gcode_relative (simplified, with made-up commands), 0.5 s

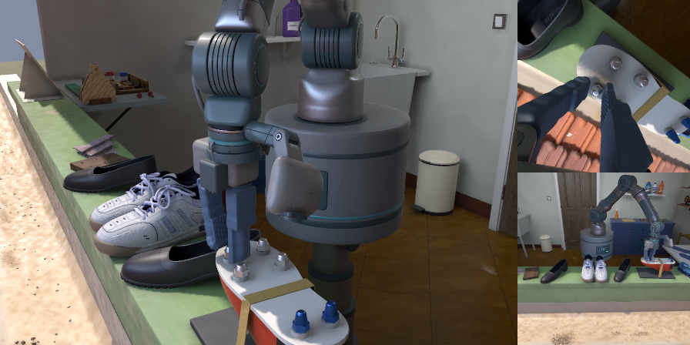R 591 188 145, -1 -1 -100, 13 99 -1, 24. Base. Camera 1060 598 470, -74 -59 -33, -62 79 -1

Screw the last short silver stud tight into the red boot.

G91 G1 X-10.9 Y-5.9 Z-0.3 A0.8 B-0.1 C64.4 S23.6
